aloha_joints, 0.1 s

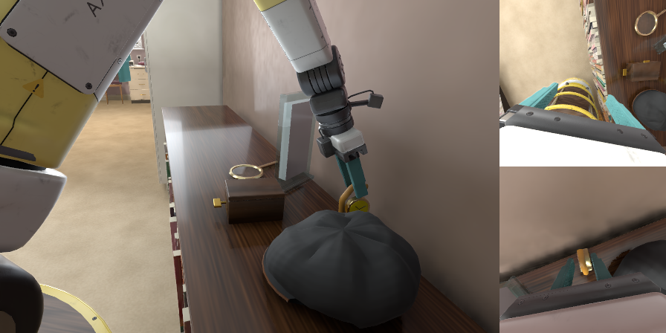R joints 16 30 -18 94 -27 36 63, 583 -545 104, 11 -41 -91, -96 -28 1, 39. L joints -30 15 -2 88 -8 82 29, 512 -18 323, 0 0 -100, 0 -100 0, 110. Camera -6 -387 384, 91 12 -39, 14 -99 3
[-0.516, 0.259, -0.034, 1.533, -0.135, 1.426, 0.507, 1.00, 0.276, 0.532, -0.317, 1.641, -0.475, 0.636, 1.095, 0.35]

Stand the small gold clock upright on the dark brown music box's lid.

[-0.516, 0.259, -0.034, 1.533, -0.135, 1.426, 0.507, 1.00, 0.276, 0.532, -0.317, 1.641, -0.475, 0.636, 1.095, 0.00]
